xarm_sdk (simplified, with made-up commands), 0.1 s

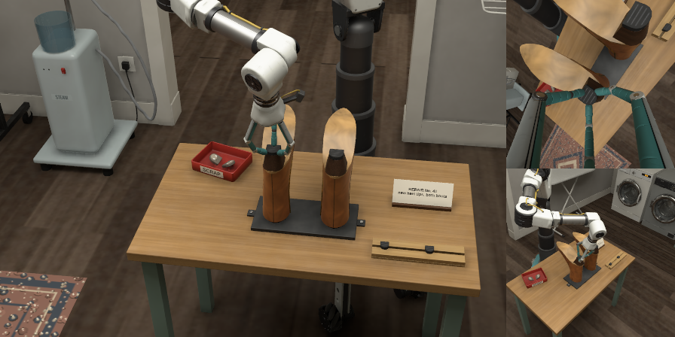R 364 -458 248, -29 18 -94, 78 -53 -34, 25, tips 0 -20 198, 17 6 197, -18 6 197. Base. Camera 1676 -1037 1244, -75 30 -59, 40 92 -4
arm.set_servo_cartesian([364.3, -457.7, 247.9, -160.0, 0.5, 56.2])
arm.set_gripper_position(123)
arm.move_thumb(0.0, -20.0, 198.3)
arm.move_index(16.9, 5.9, 196.8)
arm.move_middle(-18.1, 6.5, 197.3)
base.move(0.0, 0.0, 0.0)

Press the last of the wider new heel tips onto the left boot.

arm.set_servo_cartesian([363.4, -456.6, 251.7, -160.0, 0.5, 56.2])
arm.set_gripper_position(161)
arm.move_thumb(0.0, 14.1, 184.4)
arm.move_index(-24.1, -14.2, 177.2)
arm.move_middle(23.7, -13.9, 176.8)
base.move(0.2, -0.1, 0.0)
